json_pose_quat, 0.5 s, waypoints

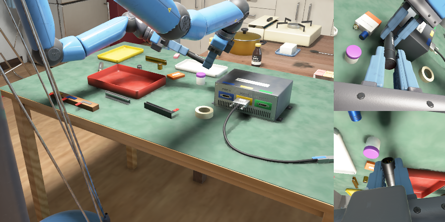R 634 36 105, -13 42 -90, -79 -59 -16, 19. L 577 103 141, 60 -69 -41, -62 -72 31, 19. Base. Camera -174 -927 541, 49 75 -45, 84 -55 0
{"right": {"position": [0.634, 0.036, 0.105], "rotation": [0.167, -0.878, 0.420, 0.156], "gripper": 0.019}, "left": {"position": [0.577, 0.103, 0.141], "rotation": [0.307, 0.814, -0.211, 0.446], "gripper": 0.019}, "base": [0.000, 0.000, 0.000]}

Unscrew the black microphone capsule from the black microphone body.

{"right": {"position": [0.635, 0.035, 0.105], "gripper": 0.000}, "left": {"position": [0.577, 0.103, 0.142], "rotation": [0.348, 0.828, -0.132, 0.419], "gripper": 0.032}}
